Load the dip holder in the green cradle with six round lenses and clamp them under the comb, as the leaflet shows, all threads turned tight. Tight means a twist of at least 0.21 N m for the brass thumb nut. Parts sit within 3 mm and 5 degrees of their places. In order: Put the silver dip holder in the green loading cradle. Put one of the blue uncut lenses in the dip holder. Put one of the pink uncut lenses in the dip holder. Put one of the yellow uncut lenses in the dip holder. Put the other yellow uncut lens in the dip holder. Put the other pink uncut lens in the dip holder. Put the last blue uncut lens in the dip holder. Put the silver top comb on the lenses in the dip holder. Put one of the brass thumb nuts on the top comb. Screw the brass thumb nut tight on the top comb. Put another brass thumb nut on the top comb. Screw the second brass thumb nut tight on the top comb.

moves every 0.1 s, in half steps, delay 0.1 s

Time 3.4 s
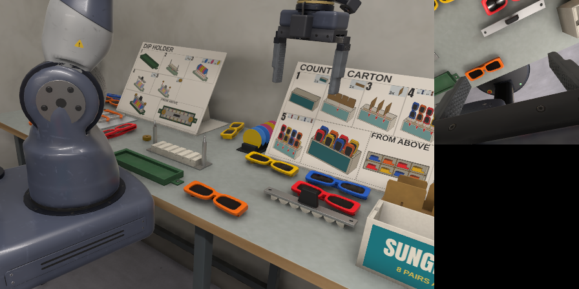C521 R539530405499600499568500427110e462443387

hold
B501505503
B502517510
B504532518
B505545525
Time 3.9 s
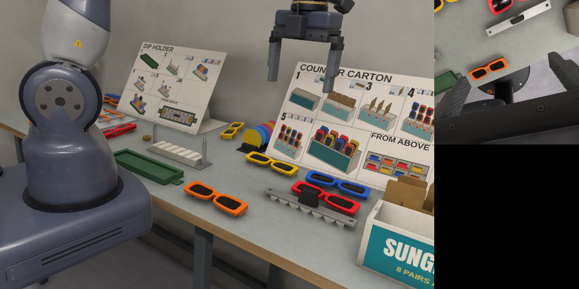C521 R534530413499600500570500429110e458443393

B506553530
B506554531
B506549528
B505541523
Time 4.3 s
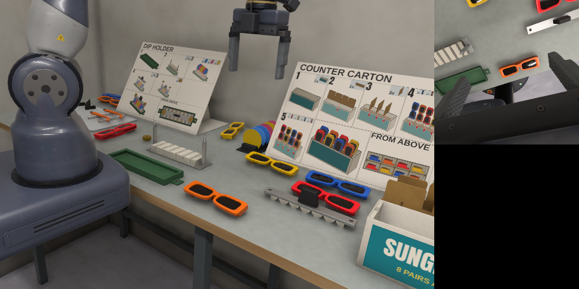C521 R516530441499600499576500435110e442443414

B504527516
B502512507
hold
hold
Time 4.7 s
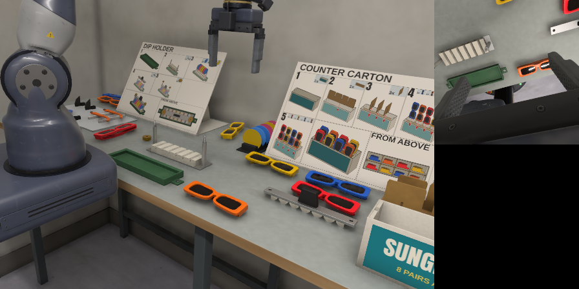C521 R510530450500600499578500438110e436443420

hold
hold
hold
hold
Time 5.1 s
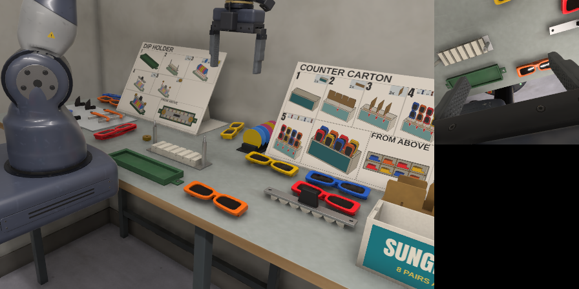C521 R510530449499600499578500437110e436443420

R491508505500510500497
R482518512500524500490
R469530520500540500500
R458538527502554500493
R452544532502562500500
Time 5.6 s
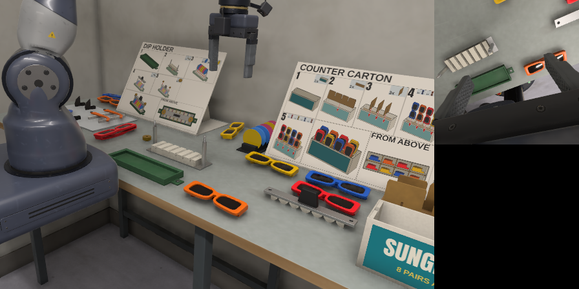C521 R505535453499600499562500422096e435443421

R447548534500568500492
R447550536500568500500
R449550536502568500493
R449548534502568500500
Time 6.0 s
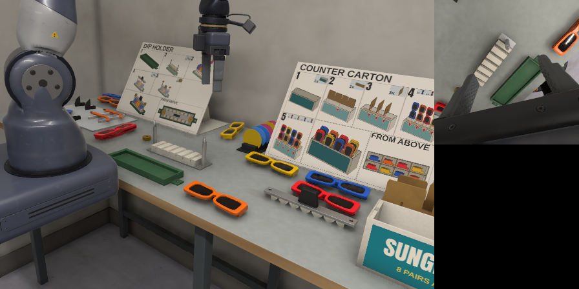C521 R494545460500600499518499402080e433443423

R447548534502568500492
R449548534502566502500
R449550534502566502495
R454558530500562500500
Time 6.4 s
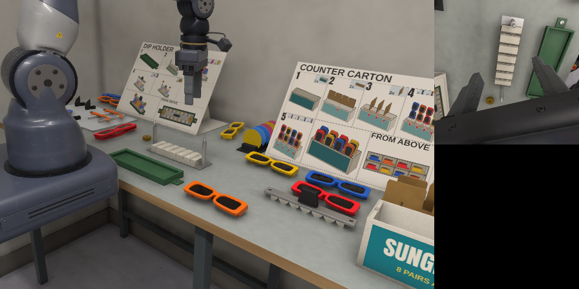C521 R483556468500600500468500405065e434444427

R462562525500550500500
R478556515502530500500
R491540505502512500500
R498520500500504500500
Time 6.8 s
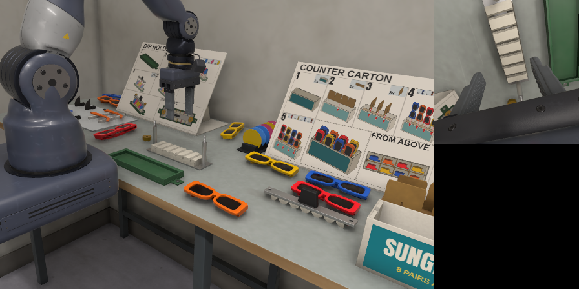C521 R476569472500600500440500420064e438446434

hold
R500500498
hold
R500502498
R499512494
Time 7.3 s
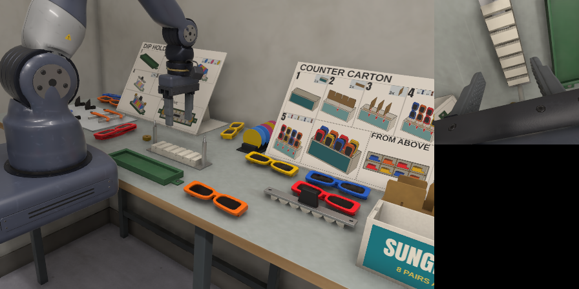C521 R476570472500600500440500420064e439447435

R499530490
R499556492
R501574496
R500574498
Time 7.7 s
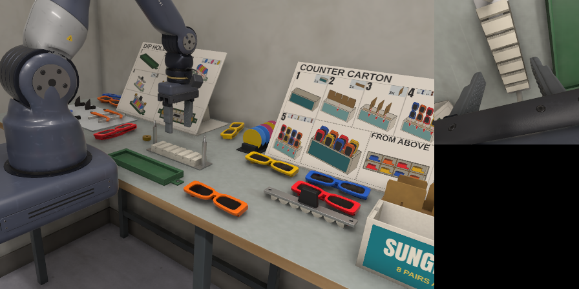C521 R476579471500600500440500420064e445450441

R500562498
R500542498
R500524498
R500510498
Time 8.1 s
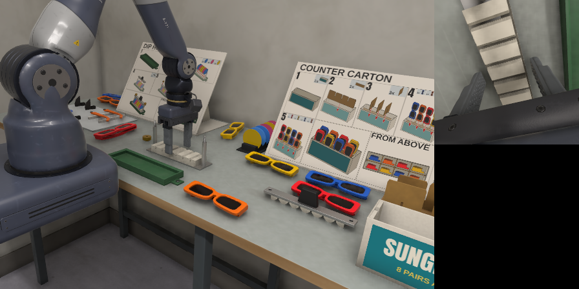C521 R476591471500600500440500420064e452456447

hold
hold
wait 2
R500500500498500500460
R500500500500500500460
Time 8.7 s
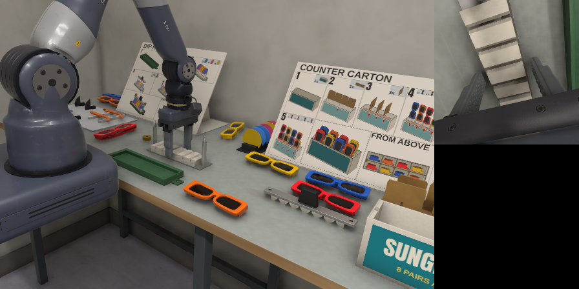C521 R476592471500600500440500420064e452456448

R500500500500500500460
hold
hold
R498498498500500500460
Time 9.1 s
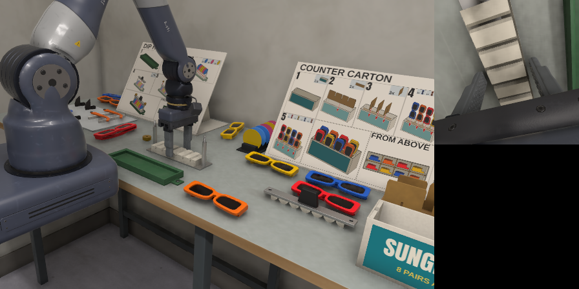C521 R476592471500600499440499420053e452456448

R500498498500500500490
R500498498500500500490
R500496498500500500490
R500482498
R497462496
R482442482
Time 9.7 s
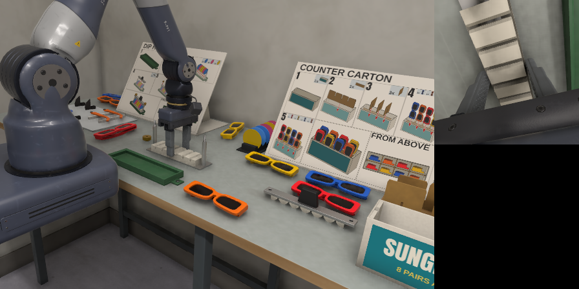C521 R476590471500600499440499420052e450454445

R464434463
R447454445502500500500
R434482431
R431500427
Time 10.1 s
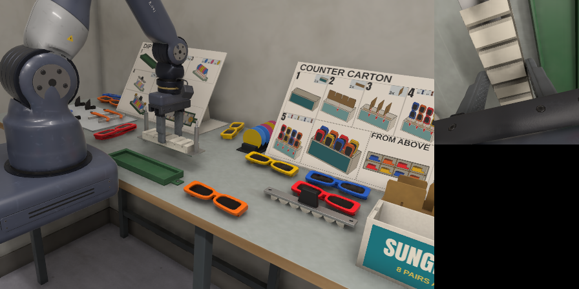C521 R467580462500600500440500420052e438446433

R438508434500502500500
R459520456
R480528479
R497520496
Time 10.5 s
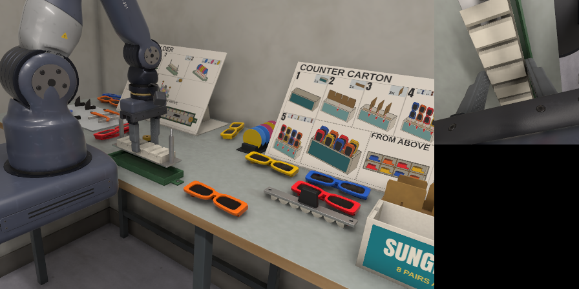C521 R455584450500600500439500421052e437446432

hold
hold
hold
R500506498
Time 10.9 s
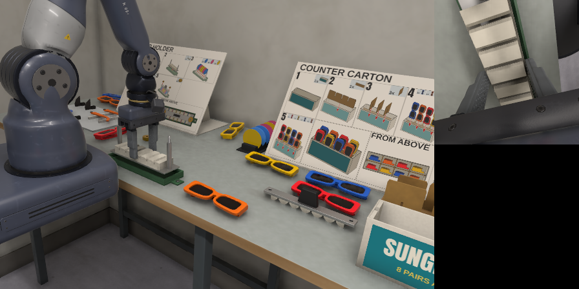C521 R455586450500600500439500421052e438446433

R501518496498500500500
R501520496
R500516498
R500508500
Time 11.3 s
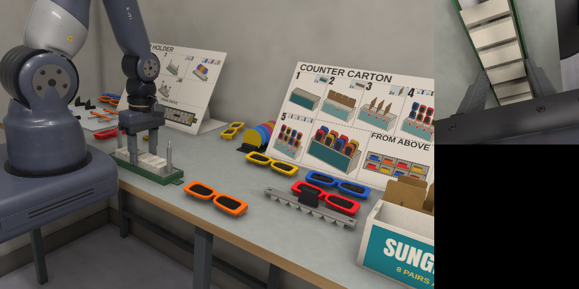C521 R456590450500600499439499421052e443449438

hold
hold
R498500498500500500511
hold
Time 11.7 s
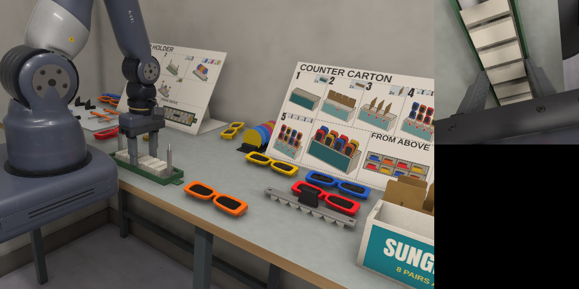C521 R455591450500600499439499421055e443449439

hold
hold
R500498500
R500482500
R502460500
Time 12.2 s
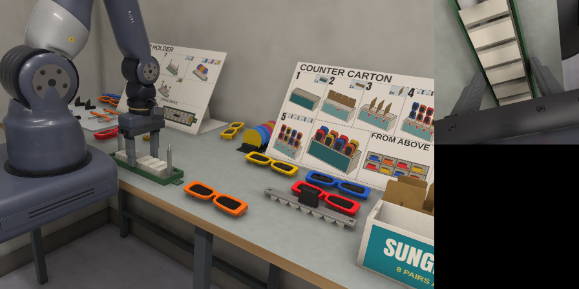C521 R455590450500600499439499421063e442448437

R502428500
R506406503500500500496
R526408515
R551418531498500498489
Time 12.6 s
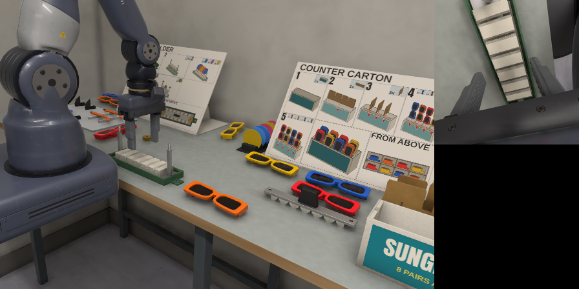C521 R457574451501600499439500421060e426442421

R573450544497500496500
R590478554495500495494
R596496557495500495500
R598500557495500493493
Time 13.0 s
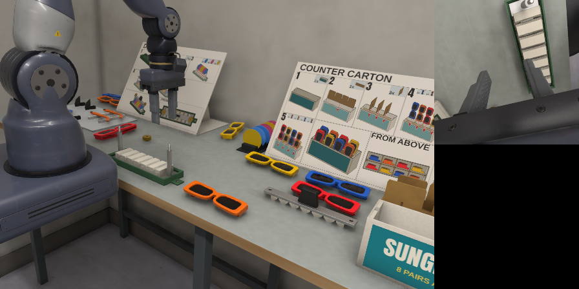C521 R473565461503600496439499421046e432443427

R594500556497500494500
R592500556497498494493
R594500556497498494500
R594500556497500494493
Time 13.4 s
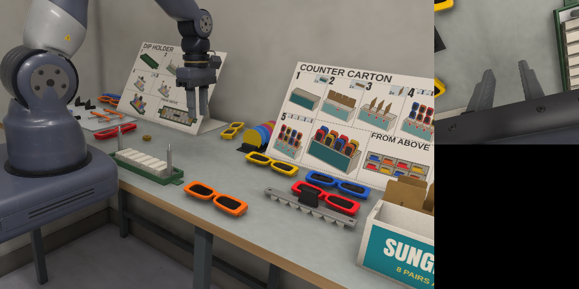C521 R494565473508599493440499420032e446450438

R592500556497500492500
R592498554497500492493
R592498556497500494500
R592502554497500494495
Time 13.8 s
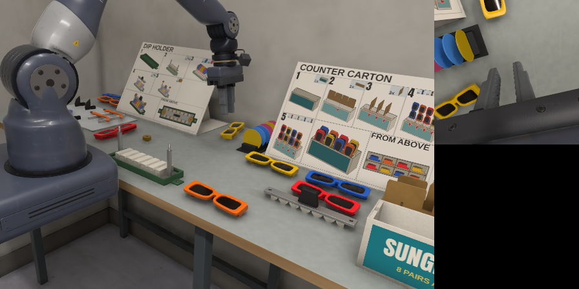C521 R514565485512599490439499420018e457459448

R586512551497500494500
R575524546497500494500
R547534528
R519536512
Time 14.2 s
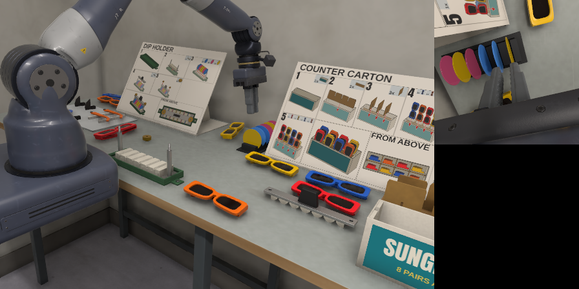C521 R532569496516598487439499421013e468471456

R504520501
R500506500
hold
hold
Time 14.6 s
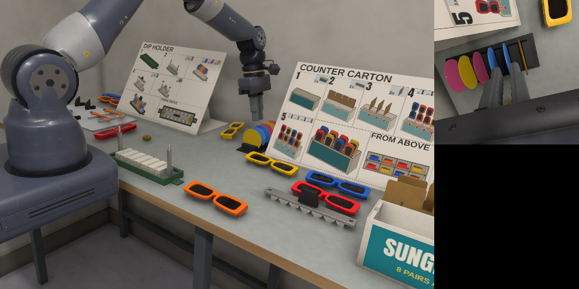C521 R533573497516598487439500420013e469473457

R498498498
hold
R497498496
hold
R499496496
hold
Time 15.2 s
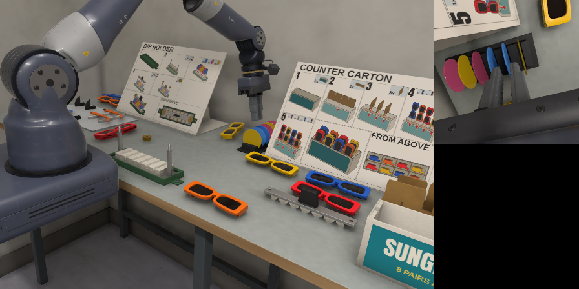C521 R533573497516598487439500420013e468472457

hold
R498514498
R500530498498498500500
R500542498
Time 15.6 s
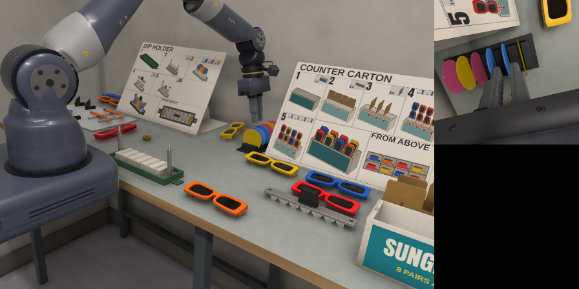C521 R533576496516598487440499420013e469474457

R500546500
R498536498
R498524498
hold
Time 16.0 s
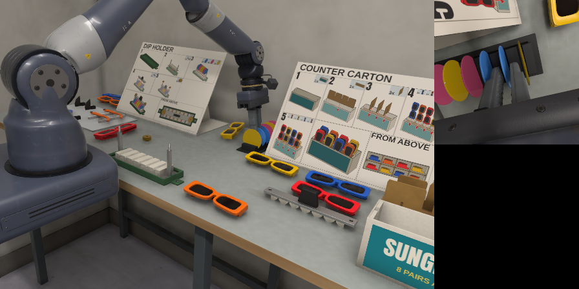C521 R533584496516598486440499420013e472477459

hold
hold
hold
R500500498500500500487
hold
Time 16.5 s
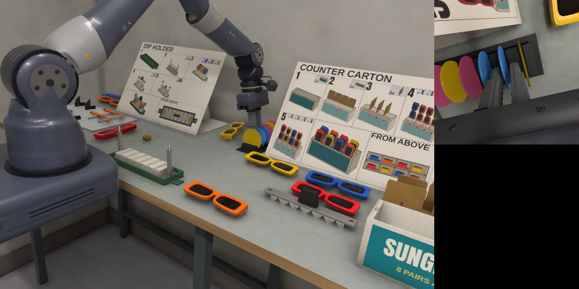C521 R533584496516598487440499420008e472478460

hold
hold
R498494498
R498480498
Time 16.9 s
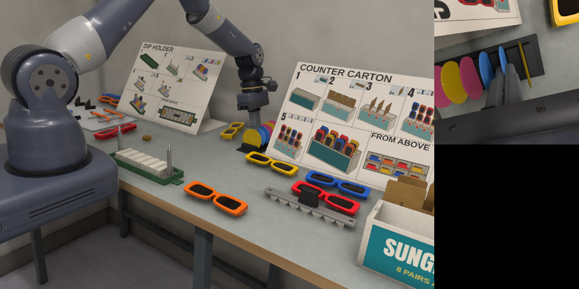C521 R533584496516598486440499420001e472477459

R498460498
R498430500
R496408498
R485396492500494500500
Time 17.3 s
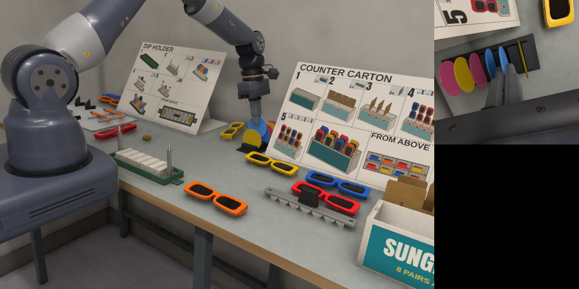C521 R533571496517598487440499420001e468471456

R468400486502484502500
R439426476503470504500
R416454465503458504500
R404478459501452504500
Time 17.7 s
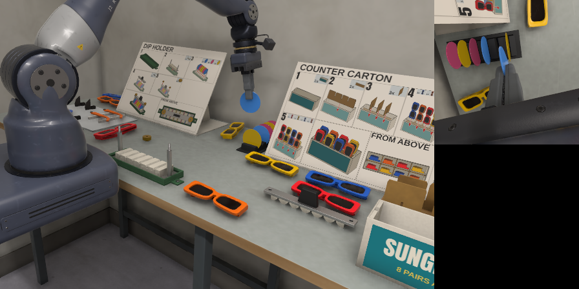C521 R521555492517598492458500409001e455457447

R400492459501450506500
R398500459501450508500
R400500459501452508500
R399500457499450508500
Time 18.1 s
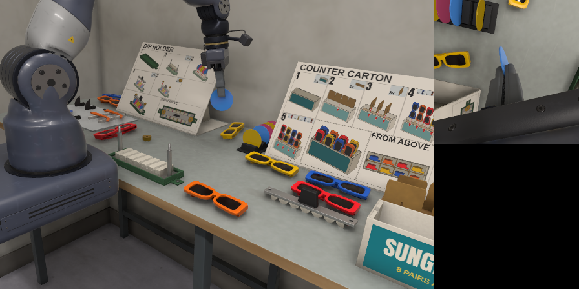C521 R499554483514599499495500400001e441448436

R398500459499450508500
R396500458499450508500
R399498457497450508500
R399498457497450508500
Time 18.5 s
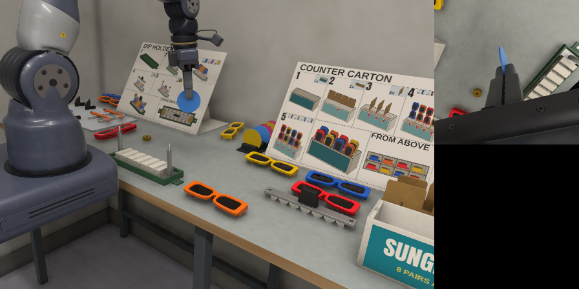C521 R477554474508600502532499405001e428442424

R399500457497450508500
R399500457497450508500
R400504459495452505500
R408524460495454505500
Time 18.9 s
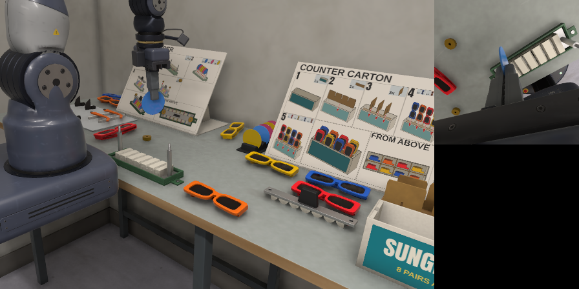C521 R455554465503600502565499424001e416441412

R420548466495460505500
R446572477496474503500
R477586491498488502500
R492576497
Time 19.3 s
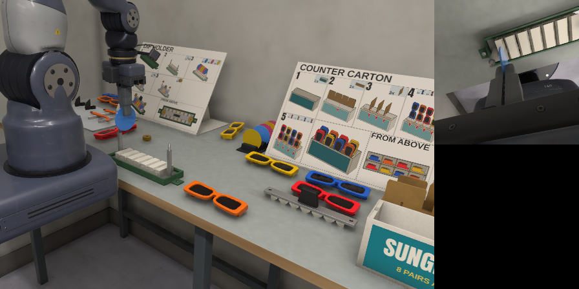C521 R442569460501600500579499439001e419441417

R498550498
R500524498
hold
hold
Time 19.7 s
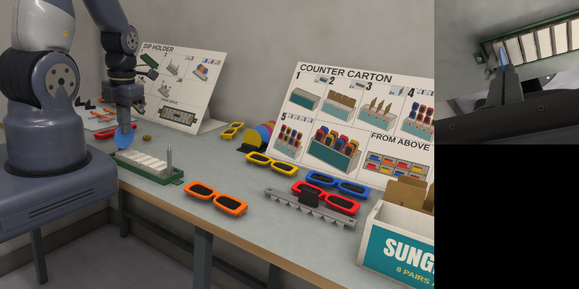C521 R442576459500600499580499439001e424442425

hold
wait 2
R504500502
hold
hold
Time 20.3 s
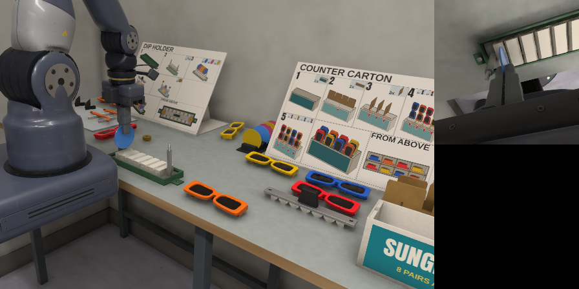C521 R442576460500600500579499439001e424442426

hold
R504510499
R506520499
R504524499
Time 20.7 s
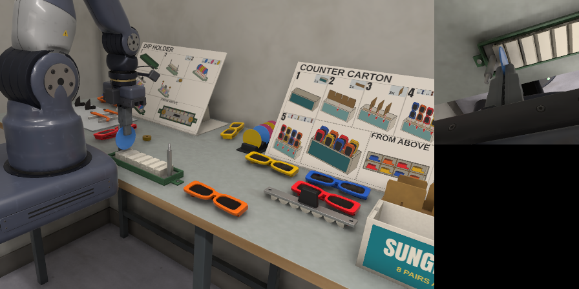C521 R443578460500600500580499439001e426443429

R502522498
R500520498
R500518498
R502510500
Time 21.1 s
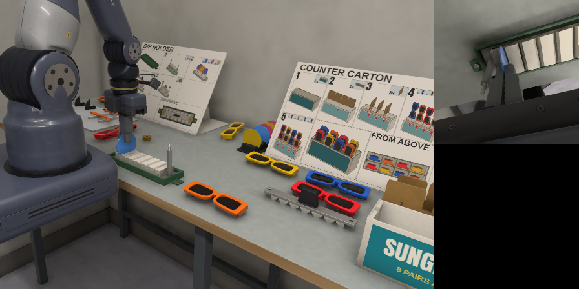C521 R443582460500600500579500439001e429444434

R502504500
hold
hold
R500498498500500500511
hold
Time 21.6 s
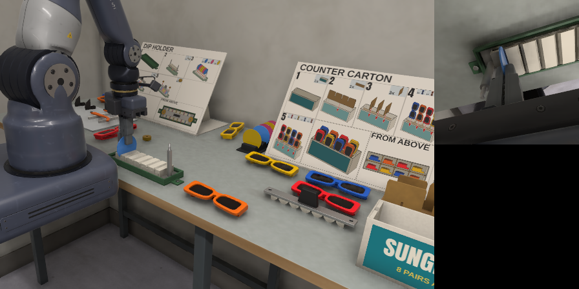C521 R443583460500600500579500439001e429445435

hold
hold
R500498500
R500482500
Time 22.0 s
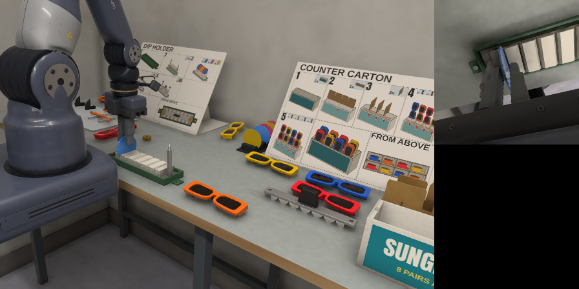C521 R443583460500600500579500439012e429445435

R502460500
R510432503500504500500
R523418509500510500500
R553434525502524498500
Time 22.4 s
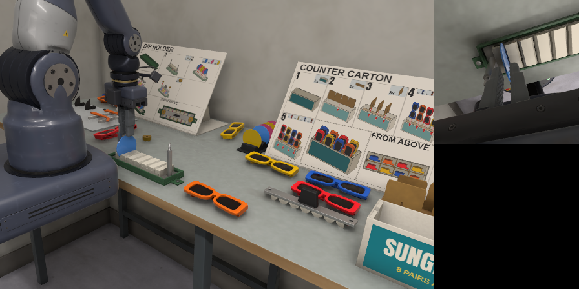C521 R445572461500600500578500438012e421441420

R582462539504538497500
R599486549502544496500
R601496549502546496500
R601500549503546494500
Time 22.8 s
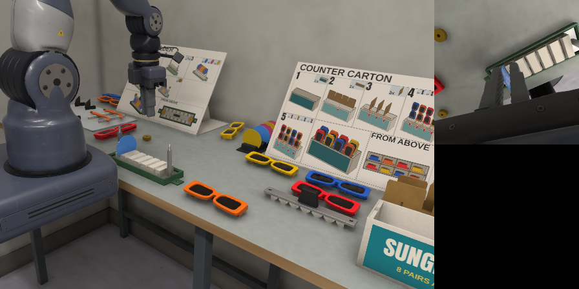C521 R462565469503600502558500419012e428443426

R601500547503546492500
R599500547503544492500
R599500547503544492500
R601500549503546492500
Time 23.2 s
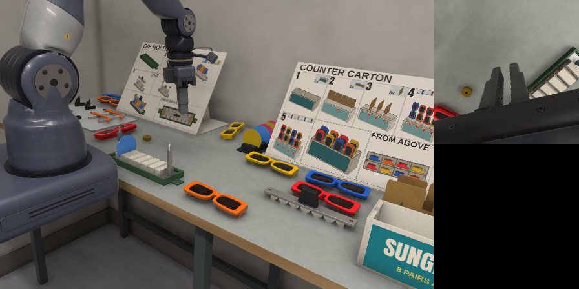C521 R484565480508600502527499404012e440447437

R597500547501546492500
R599500547501546492500
R599500547501544494500
R599498547501544494500
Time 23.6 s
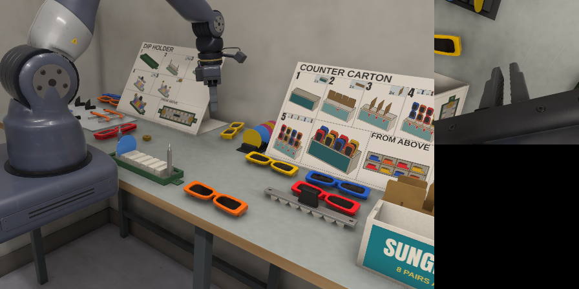C521 R506565490513599498492499400012e452456446

R597498545499544492500
R597498545499546492500
R595502544499544494500
R591512542497542494500
